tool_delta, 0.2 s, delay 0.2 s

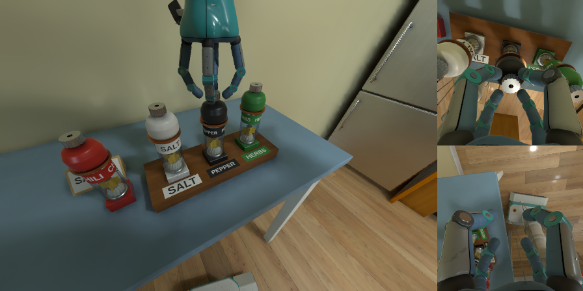R 355 1 222, 0 100 -1, -40 -1 -91, 49, tips 0 -31 123, 32 0 123, 0 32 123, -32 0 123. L -11 103 260, 1 100 -1, 7 0 100, 34, tips 0 24 123, 24 0 123, 0 -23 123, -23 0 123. Base. Head -13 42. Camera 1126, 0 67 74, 100 0 0

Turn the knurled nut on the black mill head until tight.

R500500500500500500501t500500500i500500500m500500500r500500500 L500501500500500396499t500499500i499500500m500500500r500500500 B500500500 E500499
